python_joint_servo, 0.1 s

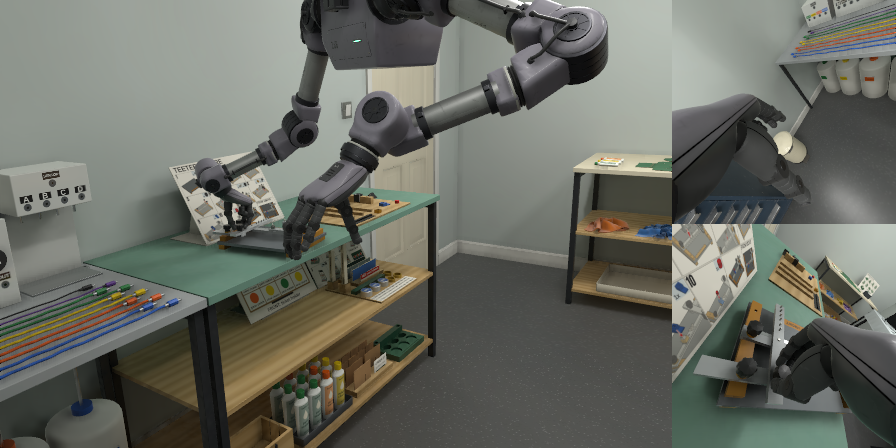R joints 0 27 65 10 -100 151, 240 -557 80, 0 0 -100, -94 -33 0, 18, tips 16 30 124, 22 62 125, 5 63 125, -12 43 56, -28 40 51. L joints -47 61 130 7 -43 56, 321 389 278, 0 0 -100, -100 0 0, 96, tips 15 12 123, 26 -105 124, 5 -106 125, -16 -106 122, -40 -102 103. Torso joints 783. Base. Camera 647 1191 541, -38 -89 -26, -91 41 -4
right.servo_j([-0.002, 0.464, 1.135, 0.181, -1.742, 2.636])
right.gripper.move(0.018)
right.move_thumb(0.016, 0.030, 0.124)
right.move_index(0.022, 0.062, 0.125)
right.move_middle(0.005, 0.063, 0.125)
right.move_ring(-0.012, 0.043, 0.056)
right.move_little(-0.028, 0.040, 0.051)
left.servo_j([-0.827, 1.073, 2.275, 0.126, -0.756, 0.979])
left.gripper.move(0.096)
left.move_thumb(0.015, 0.012, 0.123)
left.move_index(0.026, -0.105, 0.124)
left.move_middle(0.005, -0.106, 0.125)
left.move_ring(-0.016, -0.106, 0.122)
left.move_little(-0.040, -0.102, 0.103)
torso.move(0.783)
base.move(0.000, 0.000, 0.000)

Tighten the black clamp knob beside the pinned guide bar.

right.servo_j([-0.013, 0.461, 1.150, 0.168, -1.738, 2.620])
right.gripper.move(0.017)
right.move_thumb(0.016, 0.029, 0.124)
right.move_index(0.022, 0.063, 0.125)
right.move_middle(0.005, 0.064, 0.125)
left.servo_j([-0.832, 1.080, 2.274, 0.121, -0.751, 0.990])
